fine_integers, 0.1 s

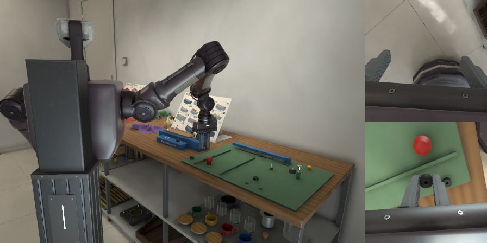R 280 -492 848, 0 -1 -100, -37 93 -1, 19. L 554 185 648, 0 0 -100, 0 -100 0, 110. Base. Camera -832 -308 1237, 97 -7 -23, -6 -100 2
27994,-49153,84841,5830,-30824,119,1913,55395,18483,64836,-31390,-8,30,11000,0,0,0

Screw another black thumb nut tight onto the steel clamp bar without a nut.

32237,-47626,85021,8310,-30307,18,0,55367,18496,64831,-31387,-10,21,11000,2,2,3
